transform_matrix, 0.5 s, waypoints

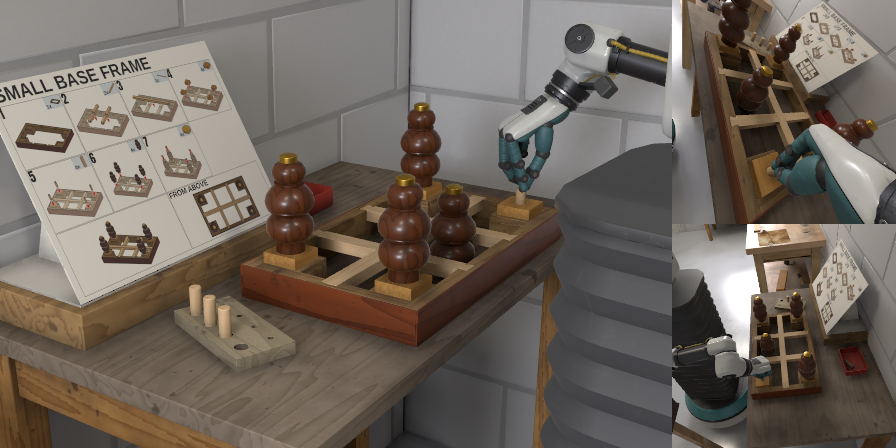R 443 -403 100, 1 0 -100, 70 71 1, 0, tips 17 44 123, 25 49 125, 7 45 123, -10 41 61, -22 40 55. Base. Camera -251 940 566, 59 -73 -34, -78 -62 -1
matrix: -0.713 0.701 0.014 0.443 0.701 0.713 -0.005 -0.403 -0.013 0.006 -1.000 0.100; gripper: 0.000; thumb: 0.017 0.044 0.123; index: 0.025 0.049 0.125; middle: 0.007 0.045 0.123; ring: -0.010 0.041 0.061; little: -0.022 0.040 0.055
base: 0.000 0.000 0.000

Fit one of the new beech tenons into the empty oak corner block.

matrix: -0.710 0.704 0.002 0.441 0.704 0.710 -0.001 -0.404 -0.002 0.001 -1.000 0.082; thumb: 0.018 0.067 0.112; index: 0.019 0.035 0.119; middle: 0.005 0.037 0.119; ring: -0.010 0.041 0.060; little: -0.021 0.040 0.055
base: 0.000 0.000 -0.001
